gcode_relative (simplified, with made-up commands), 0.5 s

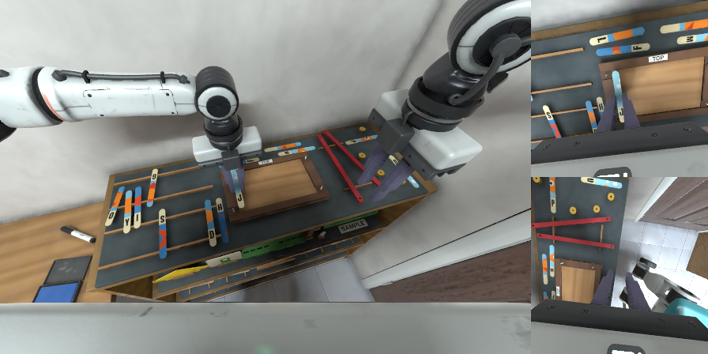R 353 -206 162, 0 0 -100, -96 -28 0, 30. L 427 74 55, 1 0 -100, 27 -96 0, 14. Base. Head 0 54. Camera 143 0 487, 58 0 -81, 0 -100 0

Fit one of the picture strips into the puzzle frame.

T2 G91 G1 X-0.1 Y-0.1 Z-12.4 A0.0 B0.4 C0.3 S0.3
